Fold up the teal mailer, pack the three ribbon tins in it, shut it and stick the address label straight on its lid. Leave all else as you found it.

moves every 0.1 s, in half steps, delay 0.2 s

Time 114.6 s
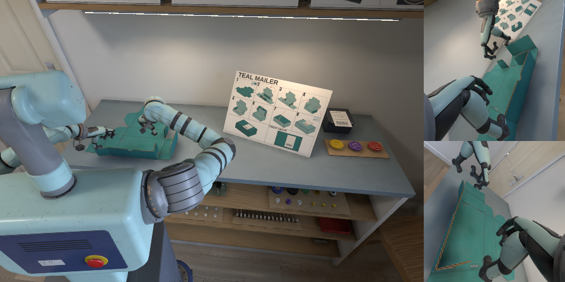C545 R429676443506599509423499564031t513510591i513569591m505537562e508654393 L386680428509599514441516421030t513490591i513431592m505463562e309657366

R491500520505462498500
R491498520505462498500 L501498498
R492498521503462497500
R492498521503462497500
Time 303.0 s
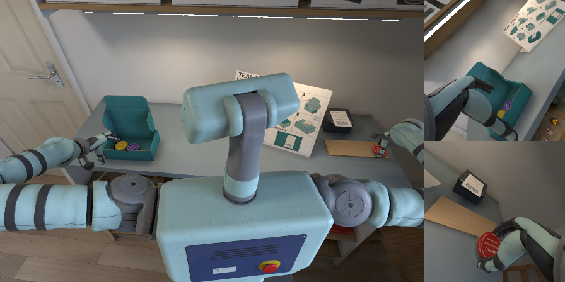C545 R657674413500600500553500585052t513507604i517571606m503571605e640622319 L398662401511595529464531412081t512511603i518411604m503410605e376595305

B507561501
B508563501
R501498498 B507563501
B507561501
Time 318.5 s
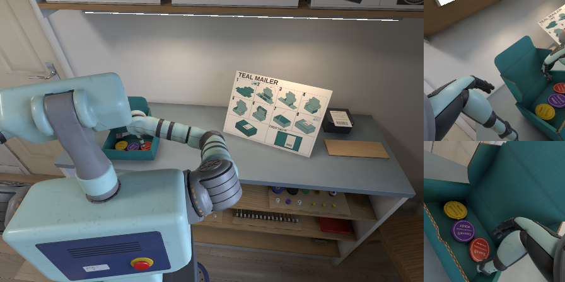C545 R421683437499600500478500598064t513501605i518577605m504578606e499653402 L364659438534591524475534409081t513511603i518411604m503410605e312623340

R568472459495508526500 L535488487512498507500
R583488482493510531500 L563480479524496511500
R579498495494512534500 L579476476529494513500
R562500499495514532500 L581476477530494511500
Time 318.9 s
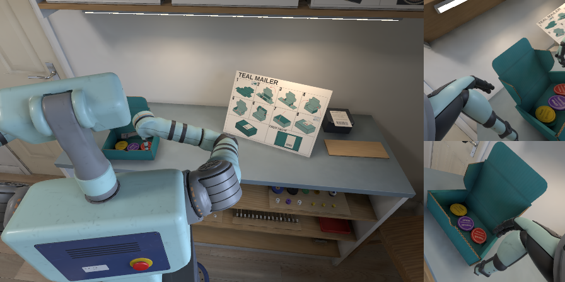C545 R434676428482598498484500599068t513499605i518580605m504579606e517657398 L370657436530589533474541413081t513511603i518411604m503410605e311624339

R536504507495514532500 L576476485531494507500
R514508514496516533500 L572482495532492505500
R502510518496516533500 L570486507533492502500
R495512519496516533500 L571490516534494495500
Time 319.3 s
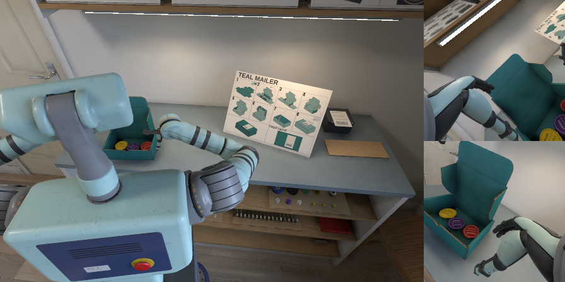C545 R442677429460592497494501600068t513499605i518580605m504579606e528662391 L385653434522582552474556421081t513511603i518411604m503410605e314635342

R480520525497516531500 L572492524532494493500e569600538
R471524528499514527500 L570496530532494493500e579592533
R479516518500508517500 L569498534533494491500e587586525
L567498533531494490500
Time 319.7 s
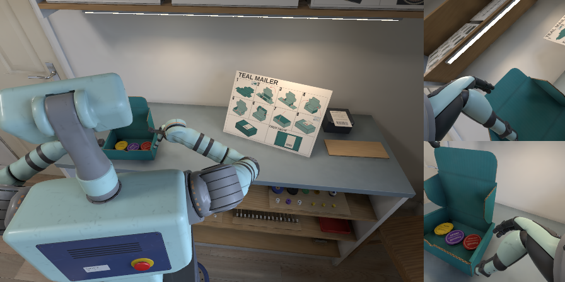C545 R437682436438578501506504600068t513499605i518580605m504579606e528671384 L402650440521564574481577439081t513511603i518411604m503410605e331663353

L567498531531496490500
L564500528531496492500
L541500517519496494500
L515500506507500498500
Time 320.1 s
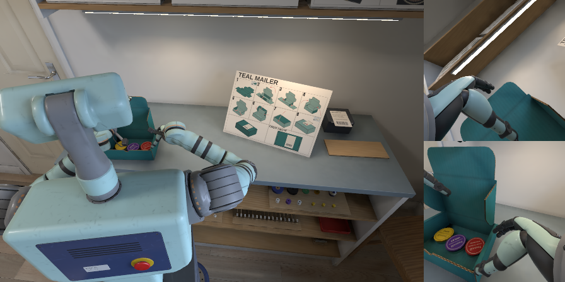C545 R436682436436577501507504600068t513499605i518580605m504579606e527672383 L416650448522544587489590458081t513511603i518411604m503410605e351678356

hold
hold
hold
hold
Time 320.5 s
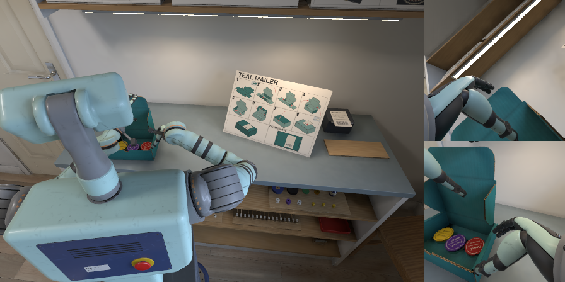C545 R436682436436577501507504600068t513499605i518580605m504579606e527672383 L418650449522541588490591460081t513511603i518411604m503410605e353679356

L499496497
hold
R499496497 L499498497
hold
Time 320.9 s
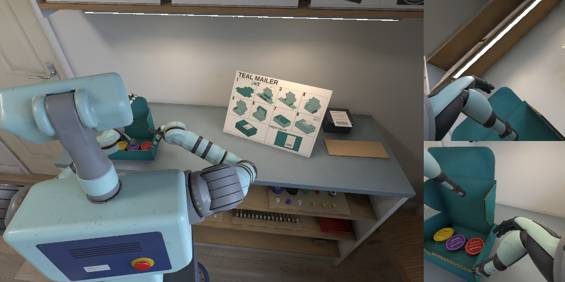C545 R436682436436577501507504600068t513499605i518580605m504579606e527672383 L418650449522541588490591460081t513511603i518411604m503410605e353679356

hold
hold
R494504500500502500500t500505500i500495500m500496500
R489510500 L500498500
R491510501i500495500m500495500 L500504523504498500500
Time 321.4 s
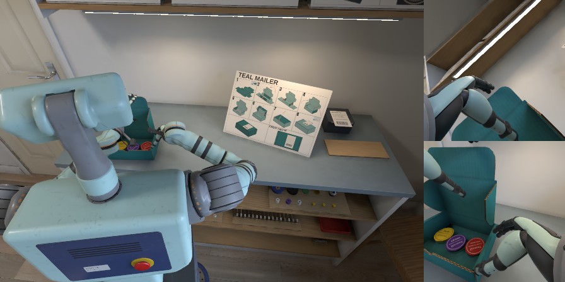C545 R436682436436577502507504600068t513499605i518580605m504579606e527672383 L418650449522541588490591460081t513511603i518411604m503410605e353679356

R494510500t500504500i500495500m500495500 L502508552510498497500e529504519
R496514499t500504500i500495500m500495500 L504510565512498496500e540504523
R499516497t500501500i500499500m500500499 L504512563511500498500
R501512498t499506500i500497500m500499499 L505512544
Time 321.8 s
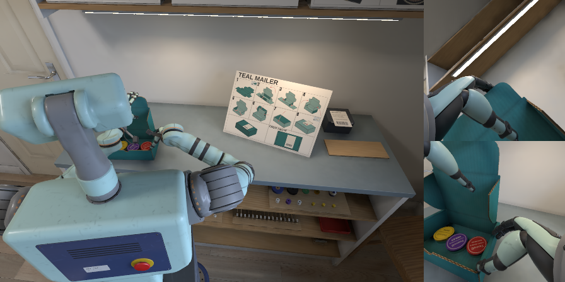C545 R434686437436577502508504600057t513504605i518573605m504574606e525674383 L418651457522536590492593464081t513511603i518411604m503410605e356680358

Rt499513500i499492500m500497500 L501510526
Rt498519499i498488500m500494500 L500508517505498498500
Ri498488499 L499510515510498497500i501505502
Rt497516498i498488499m500495499 L499510508512500496500e535518487
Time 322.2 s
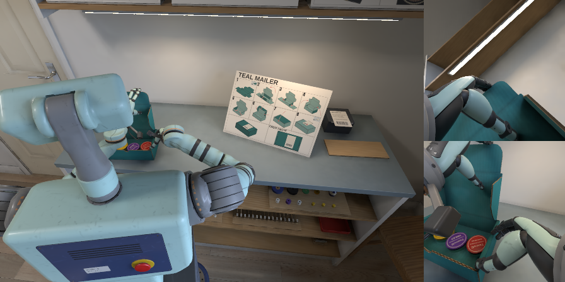C545 R434686436435576502508504600053t516506605i519572605m504571605e525674382 L419653466522532592492595469081t513511603i517408603m503410605e364680362

Rt496506499i498493499m500498500 L502512501512500496500i501507503e529516485
Rt496499500i498497500m500501500 L501510485504500500500
Rt496495500i498499500 L497506469493500502500i500509503m500502500
Rt496493500i499501500m500503500 L493508449483500505500i500512504
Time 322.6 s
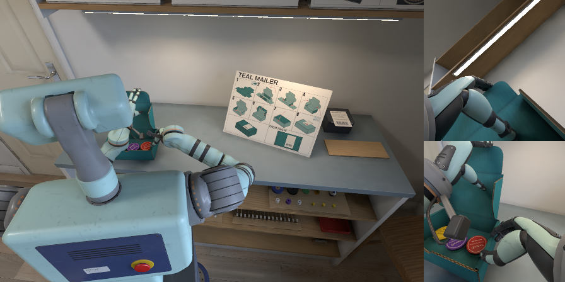C545 R434686437435576503508503600033t517521604i519566605m504566605e525674382 L419654466523524594495597476081t512509604i518404602m503407605e372685358

Rt496492500i499502500 L495514432476500506500i499515506m500506501
Rt496492501i499503500 L494528423474500507500i499518507m500508502
Rt496492501m500501500 L493540421476500508500i499522508m500511502
L491548431478500507500i499527510m501514503
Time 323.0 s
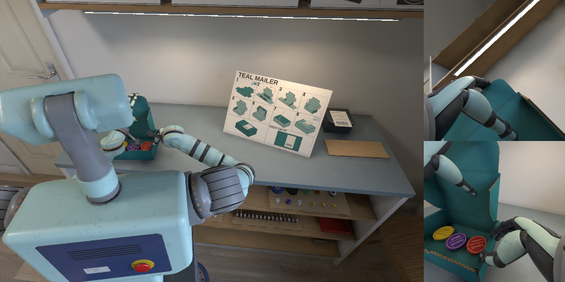C545 R434686437435576503508503600037t517518603i519566605m504569605e525674382 L418655451522538590492593463081t513511603i519398598m503402603e360685352

Rt496493501i499502501 L491548450483500505500i499530511m501516503
Rt496493501 L493526474490500503500i499520505
Lm500498500
R499508497i498504500m500501500 L497502497i498506501m500494500e490494505
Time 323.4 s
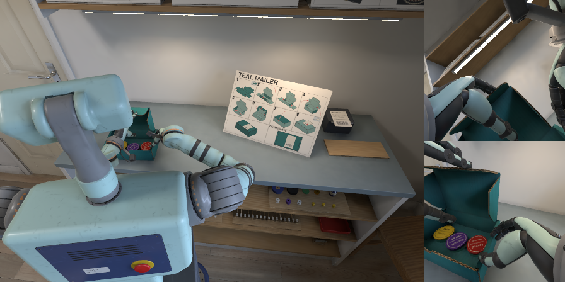C545 R434686437435576502508504600041t517514604i519566605m504569605e525674382 L417663439520547586489588454080t513511603i519421607m504416606e355687342

Li498501500e490494505
Li498498500
Rt496495500 Li498496499
Li498495499
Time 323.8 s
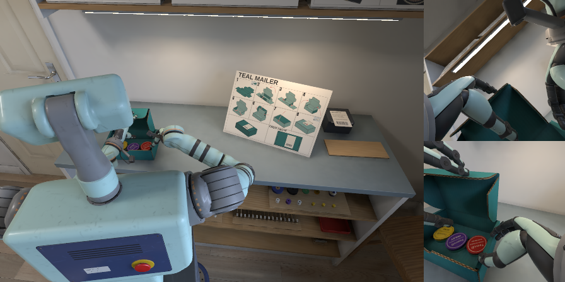C545 R434686437435576502508504600042t517514604i519566605m504570605e525674382 L416663439520548586489588454081t513510603i518422607m504411606e353686343

Li498496499
Li499497499
Li499497499
hold
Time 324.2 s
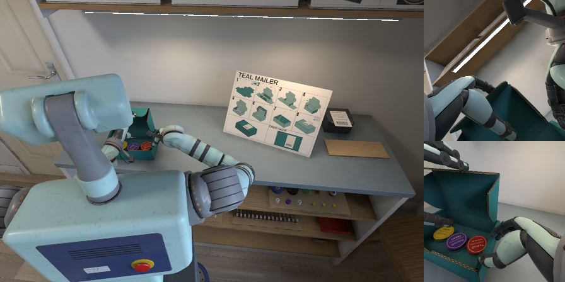C545 R434686437435576502508504600042t517513604i519566605m504570605e525674382 L416664439520548586489588454081t513510603i517414605m504411606e353686343

Li500499500
hold
Lm499500500
L500490504494500500500t500491501
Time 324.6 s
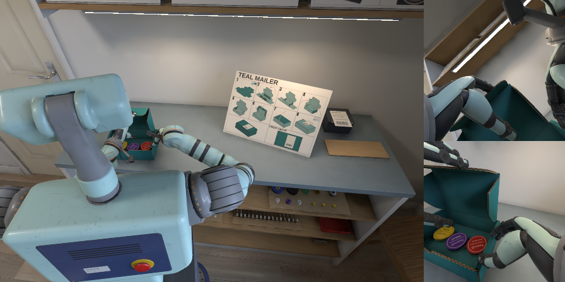C545 R434686437435576502508503600042t517513604i519566605m504570605e525674382 L416664439520548586489588454081t513511603i517411604m504410605e353686343

L501472513482500504500t500486501i501500500
L506456519469500508500t500485501
L508450520465500508500t500488500
L508448518467502509500t500488500
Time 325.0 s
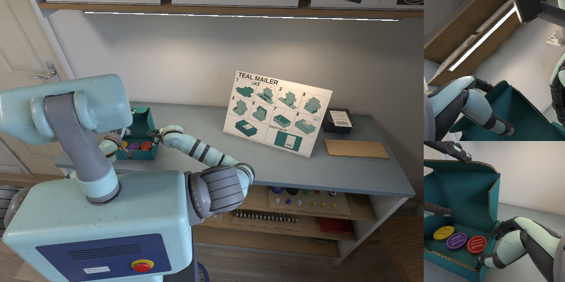C545 R434686437435576502508503600043t517513604i519566605m504570605e525674382 L417659441519559579487581443076t513499605i518411604m503410605e351681352

L508448518467502509500t500487500
L508448520465500508500t500491500i500507502m500505500
L508448520465500508500i500502501m500502500e526438574
L506450519467500509500t500496500i500506500m500506500
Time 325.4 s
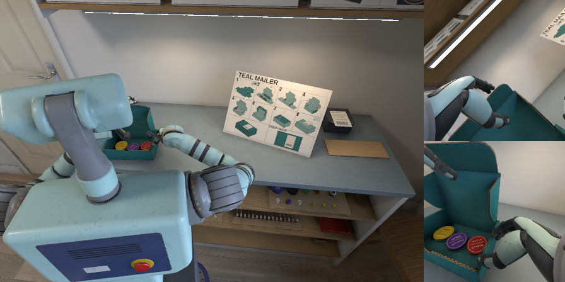C545 R434686437435576502508503600043t517513604i519566605m504570605e525674382 L418649445515578561482563424061t513485605i518413605m503411605e354670369

L505452521467502509500i500507499m500510500
L507458526465502508500i500508499m500511500
L507470534465500508500i500509499m500511500
L506484543467500509500i500511500m500512500
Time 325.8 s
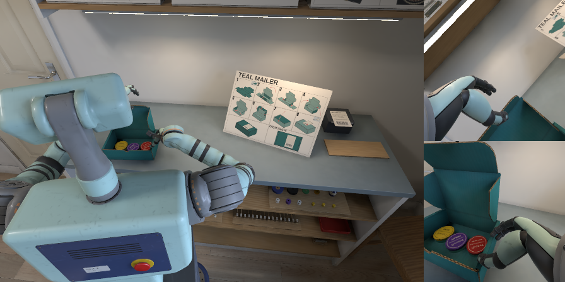C545 R434686437435576503508503600043t517513604i519566605m504570605e525674382 L419639450510592539478540411047t513482605i518423605m503421605e360656383

L504500546468500507500i500512500m500512500
L503520539469500508500i500511500m500512500
L501546526469500508500t500489497i500507499m500503499
L501558509472500507500t500501500i500501500m500501500
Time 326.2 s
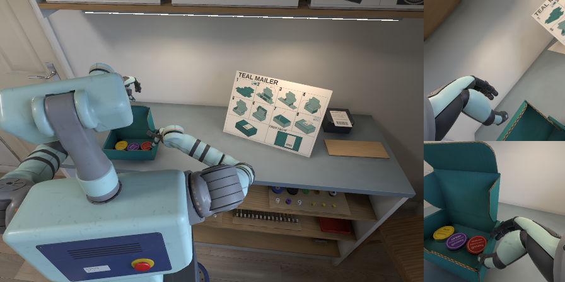C545 R434686437435576502508503600043t517513604i519566605m504570605e525674382 L420639458505598517477518404036t513482605i518434605m503433606e366646389

L501548498481500506500t500499500i500502500m500502500
L498534493485500505500t501488497i500511498m500508499
L500530496483500505500t503472489i499521494m501513497
L500530500482500504500t499505501i500499500m500502500
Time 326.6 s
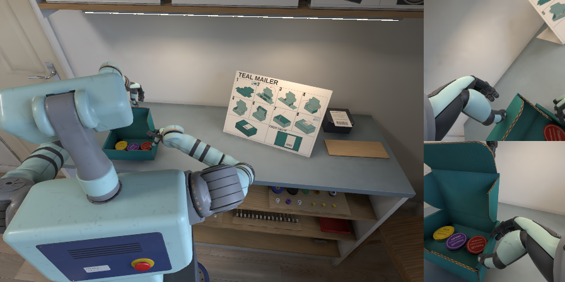C545 R434686437435576502508503600043t517513604i519566605m504570605e525674382 L420651459499600497476497403025t513476604i518441605m503438605e371644391

L501528503483500505500t499517503
L500524496490500503500t498521506
L497520473504498500500t499515502
L496518454514500497500t499510501
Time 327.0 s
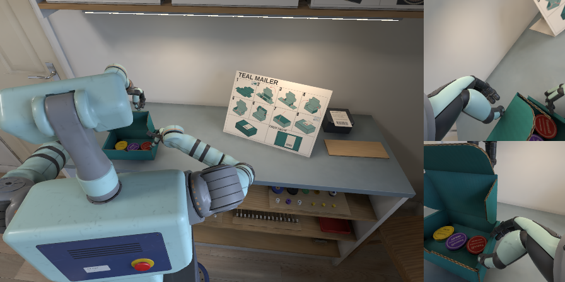C545 R434686437435576502508503600043t517513604i519566605m504570605e525674382 L420657458497599485477485404024t513477604i518441605m503441605e373643392

L493520449519500494500
L495522449524500494500t500507501
L495524449524500492500
L496528452524500492500
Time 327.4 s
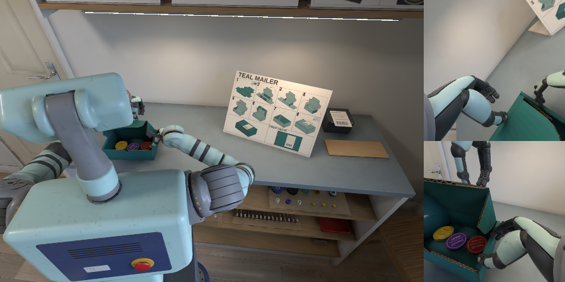C545 R434686437435576502508503600043t517513604i519566605m504570605e525674382 L419662449500600500477500403030t513483604i518440605m503440605e365655385

L497532456525500494500t500504500
L497536461525500494500t500503500
L495538466526500493500t500502500
L496538471529500491500
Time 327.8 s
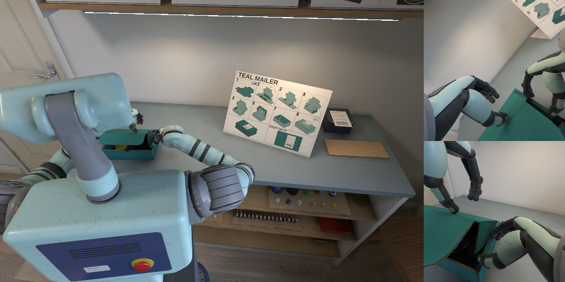C545 R434686437435576502508504600043t517513604i519566605m504570605e525674382 L419669440505598520477520405032t513484605i518440605m503440605e358668373

L496536475526500493500t500501500
L499534480518500496500
L500528487504500500500t500501500
L499520491t500500501
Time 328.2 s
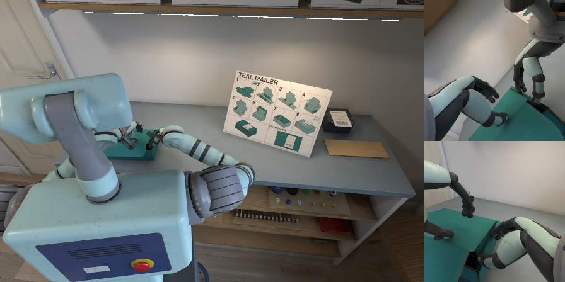C545 R434686437435576503508503600043t517513604i519566605m504570605e525674382 L419677435509592537478538410031t512483604i518440605m503440605e353676361

L500510494497500501500
hold
L500498500t500501500
hold
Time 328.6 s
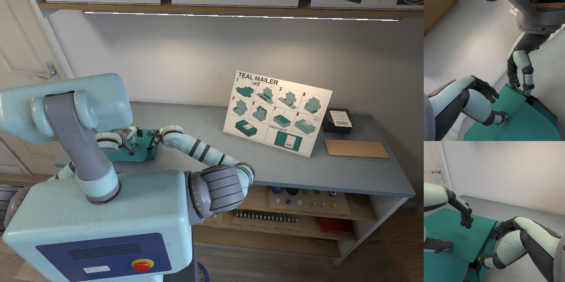C545 R434686437435576503508503600043t517513604i519566605m504570605e525674382 L419679433509593536478537410029t512482605i518440605m503440605e353677359

hold
hold
L499500502
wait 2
L500462500496500500500t500500499
L500426500491500501500
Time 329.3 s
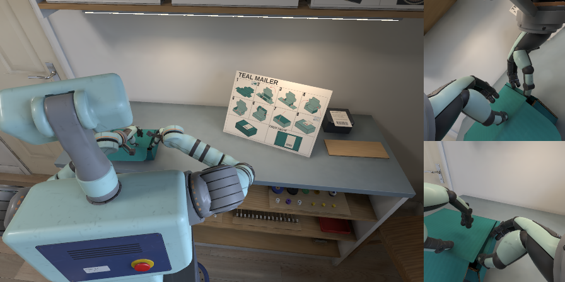C545 R434686437435576503508503600043t517513604i519566605m504570605e525674382 L419680434509593536478537410030t513482605i518440605m503440605e353677359

L502414501489500502500
L501416496483500505500
L498422482479500505500e525454558
L496434464476500506500
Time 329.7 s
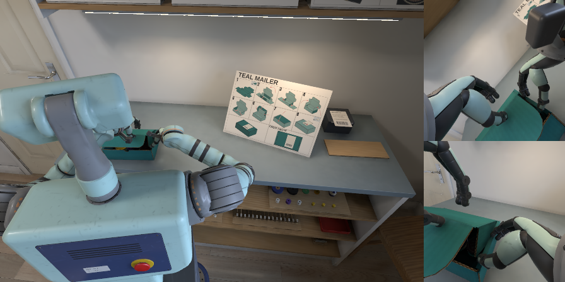C545 R434686437435576503508503600043t517512604i519566605m504570605e525674382 L419665434508595529478530407030t513482604i518440605m503440605e357673367

L491460443476500508500
L486484427476500508500t500499501e465450521
L485496420476500506500e434430516
L485502426477500504500
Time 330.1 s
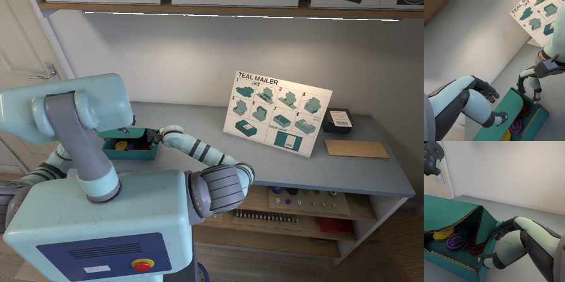C545 R434686437435576503508503600043t517512604i519566605m504570605e525674382 L417654421503599511477511403030t513482604i518440605m503440605e357661377

L489504453484500503500
hold
hold
L501498498497500501500
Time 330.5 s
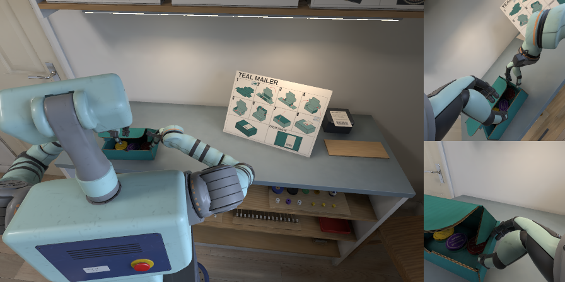C545 R434686437435576503508503600043t517512604i519566605m504570605e525674382 L415655411501600501476501403029t513481605i518440605m503440605e348652378

hold
L500498500
L500504500
L501530498493498502500e495510492
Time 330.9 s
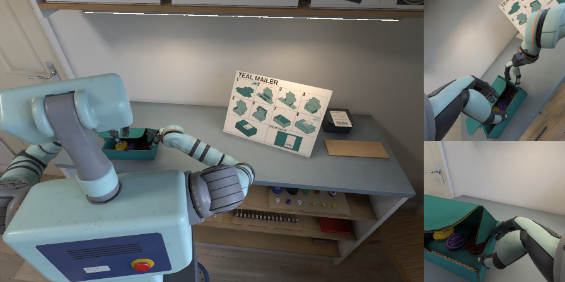C545 R434686437435576503508503600043t517512604i519566605m504570605e525674382 L415655410500600500476500403029t513481605i518440605m503440605e348651379

L501556496486498503500e493522485
L499554502
L500538506
L501528509
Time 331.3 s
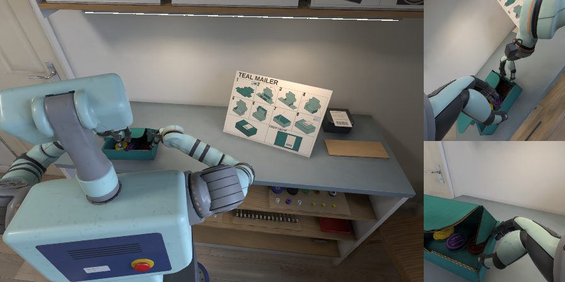C545 R434686437435576503508503600043t517512604i519566605m504570605e525674382 L415664410499600493477493403029t513481605i518440605m503440605e348656376

L500526511500500500500
L500528511
L500532513
L499532519m500498500
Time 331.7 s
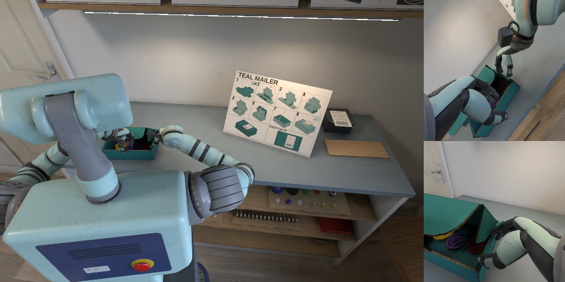C545 R434686437435576503508503600043t517512604i519566605m504570605e525674382 L415670412499600493477493403028t513481605i518440605m503441605e349661373

L502528524e517528487
L501524526e516522491
L500518528m500496501e514514497
L502512529e511506500
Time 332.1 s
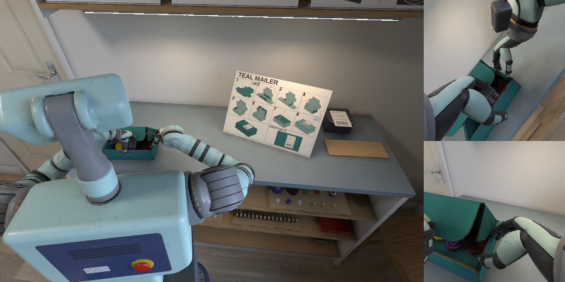C545 R434686437435576503508503600043t517513604i519567605m504570605e525674382 L415677417499600493477493403028t513481605i518440605m503442605e352667370

L500508528m500495501e510502502
L501506522
L501506515
L500502511
